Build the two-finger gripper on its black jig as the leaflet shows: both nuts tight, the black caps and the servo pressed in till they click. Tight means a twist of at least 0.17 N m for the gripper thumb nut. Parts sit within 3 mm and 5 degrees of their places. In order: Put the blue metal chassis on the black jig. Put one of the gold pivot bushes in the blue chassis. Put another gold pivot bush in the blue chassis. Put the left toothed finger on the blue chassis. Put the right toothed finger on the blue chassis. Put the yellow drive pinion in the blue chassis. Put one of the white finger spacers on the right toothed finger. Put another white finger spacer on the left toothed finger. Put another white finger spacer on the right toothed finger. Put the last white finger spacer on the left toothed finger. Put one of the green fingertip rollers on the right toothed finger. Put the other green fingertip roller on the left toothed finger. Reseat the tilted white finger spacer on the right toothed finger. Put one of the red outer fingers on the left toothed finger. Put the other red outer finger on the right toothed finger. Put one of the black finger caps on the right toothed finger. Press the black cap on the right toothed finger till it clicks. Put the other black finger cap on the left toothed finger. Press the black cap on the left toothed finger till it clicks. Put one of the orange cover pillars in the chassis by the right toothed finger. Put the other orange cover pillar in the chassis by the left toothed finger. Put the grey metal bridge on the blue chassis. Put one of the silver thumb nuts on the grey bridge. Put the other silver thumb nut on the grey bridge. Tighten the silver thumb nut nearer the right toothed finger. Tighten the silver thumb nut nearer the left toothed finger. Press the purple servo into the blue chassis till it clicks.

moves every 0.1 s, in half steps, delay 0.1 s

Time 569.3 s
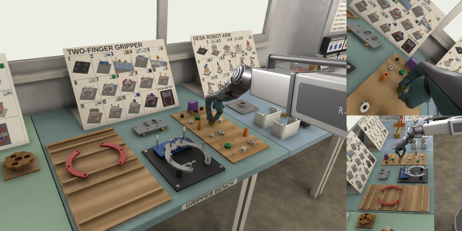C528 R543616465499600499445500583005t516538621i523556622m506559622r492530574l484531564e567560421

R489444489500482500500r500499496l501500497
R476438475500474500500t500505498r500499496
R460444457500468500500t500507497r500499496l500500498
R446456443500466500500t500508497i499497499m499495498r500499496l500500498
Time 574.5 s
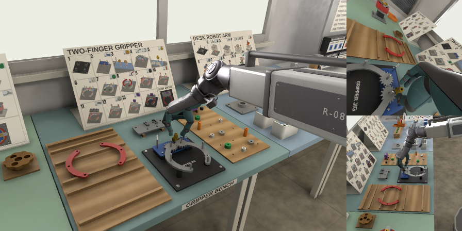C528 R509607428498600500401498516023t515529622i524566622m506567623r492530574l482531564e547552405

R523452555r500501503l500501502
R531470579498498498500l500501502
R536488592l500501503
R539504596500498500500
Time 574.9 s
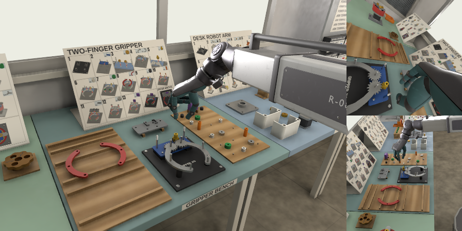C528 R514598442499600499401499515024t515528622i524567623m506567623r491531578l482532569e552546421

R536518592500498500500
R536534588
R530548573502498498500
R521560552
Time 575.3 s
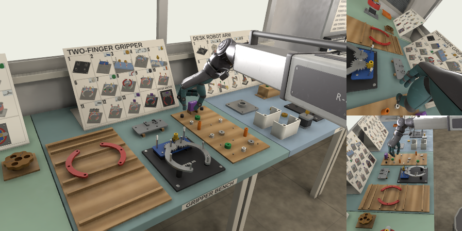C528 R522604461499600499401499514024t515528622i524567623m506567623r491531578l482532570e557553440

R512560531500498500500
R506552513
R503534504
R500514500
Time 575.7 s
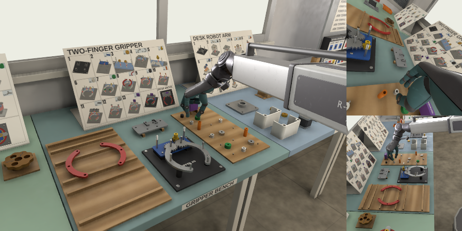C528 R525616467499600498401499512024t515528622i524567623m506567623r491531578l482532570e559563445

hold
hold
hold
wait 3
R498510500
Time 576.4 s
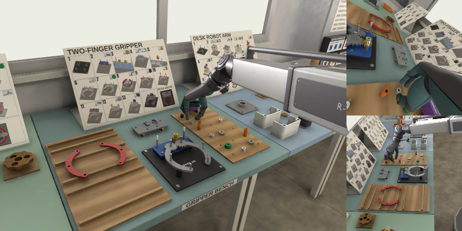C528 R525617467499600499401499512024t515528622i524567623m506567623r491531578l482532570e559563445

R498522500
R498522500
R500518500
hold
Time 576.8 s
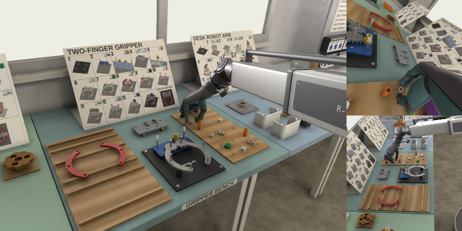C528 R524621467499600499401499512024t515528622i524567623m506567623r491531578l482532570e558566445

hold
R500500502
hold
Rt500502500i500496500m500498500
Rt500505500i500493499m500495500
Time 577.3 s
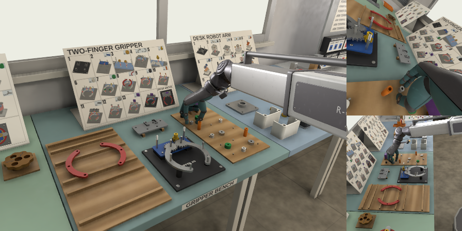C528 R524621467499600499401499512023t515529622i524566623m506567623r491531578l482532570e558567445

Ri500493499m500495500
Rt500504500m500495500
Rt500504500i500497499m500495500
Rt500504500m500495500
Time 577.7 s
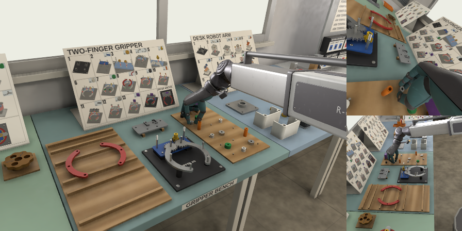C528 R524621467499600499401499512010t515534622i524559622m506560623r491531578l482532570e558567445

Rt500504500
Rt500502499i500502501m500499499
Rt501506497i499500500m500497498r500499496l501499498
Rt501510496i499497500m500495497l501499496
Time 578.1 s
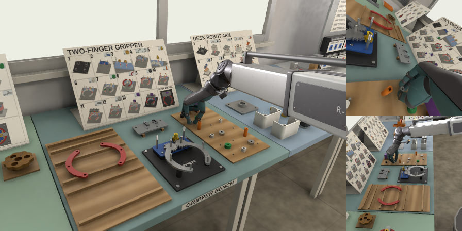C528 R524621467499600499401499512007t515537621i524559622m506558623r491531578l482532570e558567445

R500498500r500499496l502499496
R500484500500498500500i499495499m499495498r500499496l502500496
R499466496500494500500t500509497i499494499m499494498r500499496l502500496
R496450482500488500500m500493498r500499496l501499496
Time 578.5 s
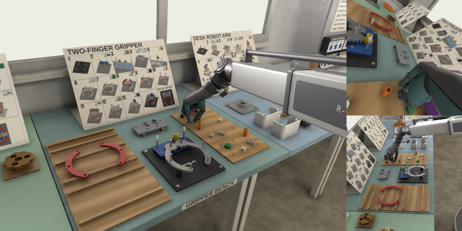C528 R524618467499600499401499510005t515538621i523558622m506557622r492530573l484531564e558564445

R490442467500482500500t500508497i500496499m500495498r500499496l500499496
R484446444500478500500t500507498i500498500r500499496l500499496
R480454422500474500500t500508497i499497499r500499496
R476468410498472500500t501510497m500495498r500499496l501501498
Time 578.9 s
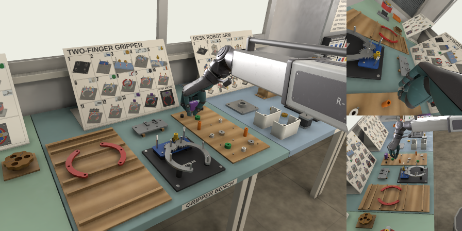C528 R521606455500600500400500494005t515537621i524558622m506557622r492528568l483530559e555553437

R476476408498472500500t501510496i499496499r500500496
R475480406498472500500l500501499
R475486406498474500500r500500497
R478494414498476500500t500509497i499495499r500500497
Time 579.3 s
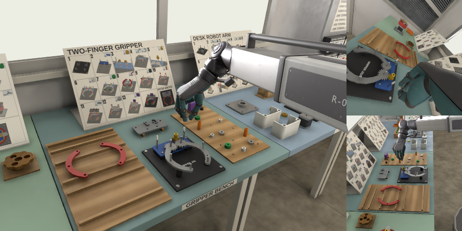C528 R516601434500600500404500473005t515538621i523558622m506557623r492528565l483531557e550549422

R482504426498478500500
R487518451498484500500
R493526477498490500500
R497518492
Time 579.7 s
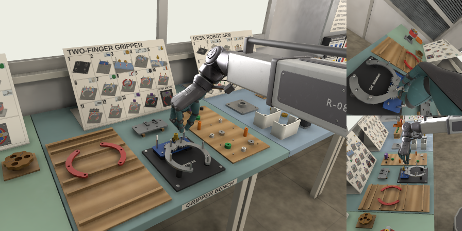C528 R513604422500600500408499461005t515537621i523558622m506557623r492528564l483531556e546551414

hold
R500502502
hold
hold
R500500500
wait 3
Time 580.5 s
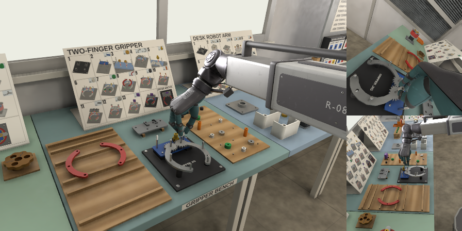C528 R513605422500600499408499461005t515537621i523558622m506557623r492528564l483531556e546552414

hold
R500502502498500502500
R500504502
R500506502
R500506502
R500506500
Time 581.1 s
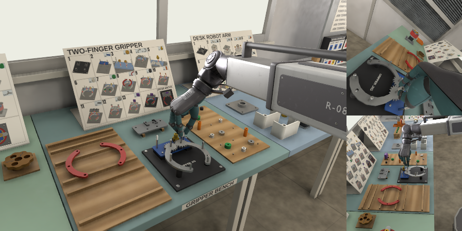C528 R513606422499600498408498461005t515537621i523558622m506557623r492528564l483531556e546553414

R500508500
R500510502
R502512502
R502512500
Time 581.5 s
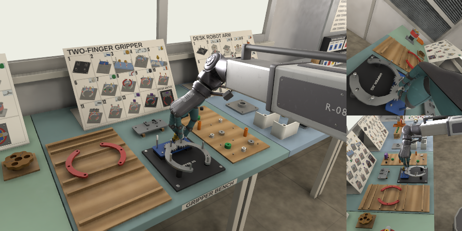C528 R513608422499600498408498461005t515538621i523558622m506557623r492528564l483531556e546555414

R500512500
R500512502
R500512502
R500510502
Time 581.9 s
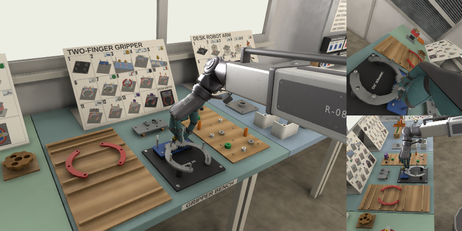C528 R513611422499600498408498461005t515537621i523558622m506557623r492528564l483531556e546558415

hold
hold
R500500500
hold
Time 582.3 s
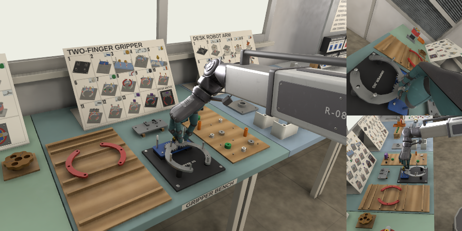C528 R513612422499600498408498461005t515537621i523558622m506557623r492528564l483531556e546558414

Rt501507497i500497499m500495498
Rt500502499i500499500m500498499r500500499
R500502502t500499500i500501500m500501500r500500499l500499500
R500504502r499500500l500500499
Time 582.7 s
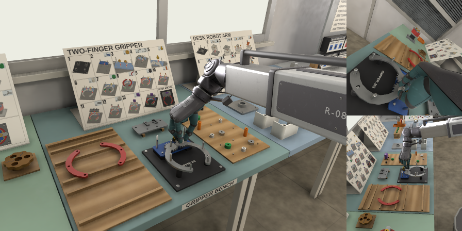C528 R513612422499600498408498461006t515536621i524558622m506557623r492528564l483531556e546558415

Ri500501500m500501500r499500500l500501500
R500502500t500499500i500501500m500501500r501500500l500501500
R500502500t500497500i500503501m500503500r501500500
Rt500493500i500508501m500508500r500500503l500500502
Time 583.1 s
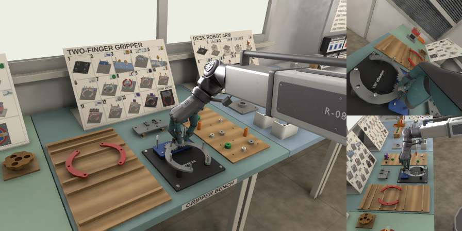C528 R513613422499600498408498461009t515535622i524560622m506559623r492528565l483531556e546559414

R502496502m500508500r499501508l500500509
R503478504500494500500i500504500m500505500r499501509l500500508
R507460507500488500500r499502507l500501510
R525454521500478500500r500502505
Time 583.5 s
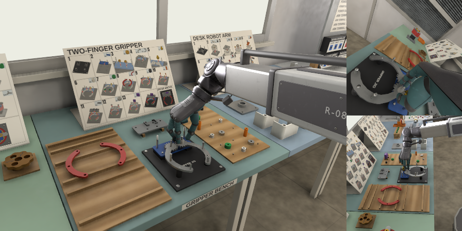C528 R513609422499600499409498458023t515529622i524567623m506567623r492529573l483531564e546555416

R545458538500468500500l500500504
R566474556500462498500r500501502l500501502
R577494564500458498500l500501502
R580512568500458498500
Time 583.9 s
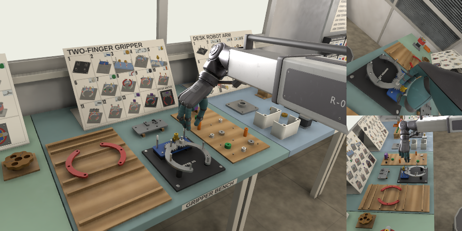C528 R525602431499600499422499437023t515529622i524567623m506567623r492531578l482532569e552550432

R575526565500458498500
R561544552500460498500l500500501
R545556538502464498500
R525554521502474498500
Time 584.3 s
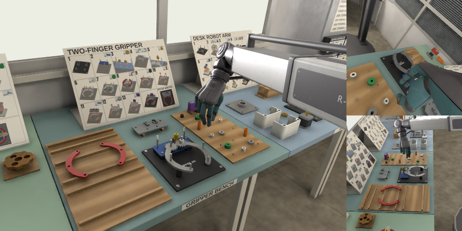C528 R539609444500600499445499416023t515529622i524567623m506567623r491531579l482533570e557557447

R511546509500484498500
R504526503
hold
hold
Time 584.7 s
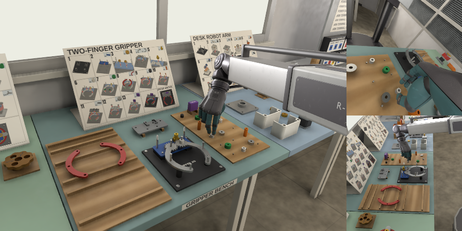C528 R542617446500600499454499411023t515529622i524567623m506567623r491531579l482532570e557563449

hold
hold
R500500500500498500500
hold
hold
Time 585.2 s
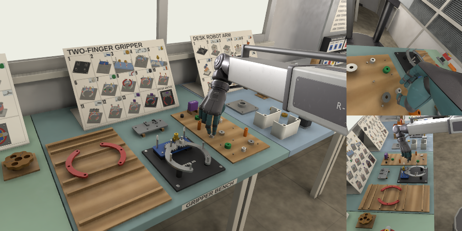C528 R542617445501600499455500411023t515529622i524567623m506567623r491531579l482532570e556563449

R498512500
R496522501
R498522500
R500516500
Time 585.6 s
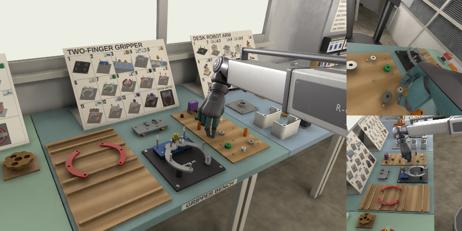C528 R541620445501600499455500411023t515529622i524567623m506567623r491531579l482532570e556566449

R500508500
hold
hold
Rt500503500i500497500m500496500
Rt500504500i500496500m500495500
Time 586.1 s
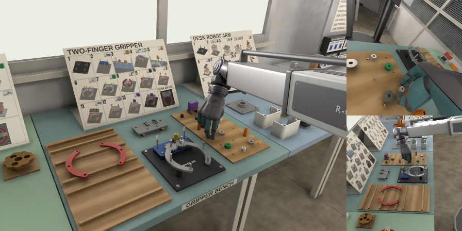C528 R541621445501600499455500411022t515529622i524566623m506566623r491531579l482532570e556567449

Ri500495500m500495500
Rt500504500i500495499m500495500
Ri500495499m500495500
Rt500503501m500496500
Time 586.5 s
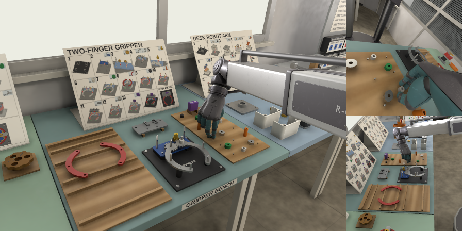C528 R541621445501600499455500411011t515534622i524559622m506560623r491531579l482532570e556567449

Rt500503500i500499500m500499500
Rt500499500
R500502502t500502499i500502500m500497499
Rt501506498i499500500m500495498r500499498l500500499
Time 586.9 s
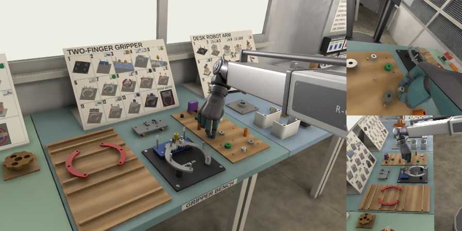C528 R541621445501600499455500411010t515535622i524559622m507559623r491531579l482532570e556567449

Rt501509498i499499500m499494498r500499496l501499497
Rt501508498i500498500l501499496
R500492500i500495499m499494498r500499496l501499496
R500476500t500507497i499494499m500493497r500499496l501499496
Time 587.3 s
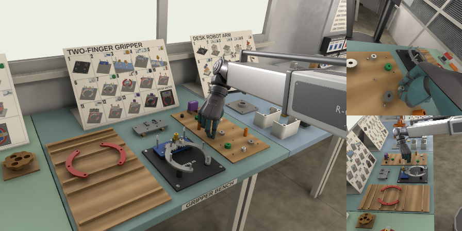C528 R541621445501600499455500411005t515538621i524560622m506557623r492530575l483531566e556566449

R491458495t501509496i499493498m500493497r500499496l501499496
R480444487t501511496r500499496l501500496
R462444471m500495498r500499496l501500497
R442450457r500499496l501500497
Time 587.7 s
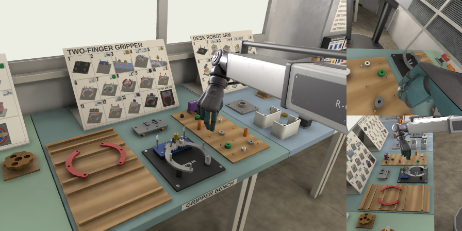C528 R537610442501600500455500411004t515538621i524559622m506556623r492529570l484531561e552556445

R430462447r500499496l500500497
R426472443
R424478442r500500496
R422482442
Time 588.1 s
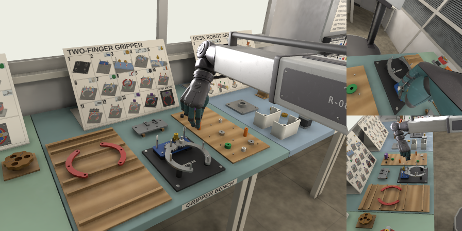C528 R520603429501600500455500411004t515538621i524559622m506556623r492528566l483531557e538550433

R426490443
R435498450
R449510462
R471522480
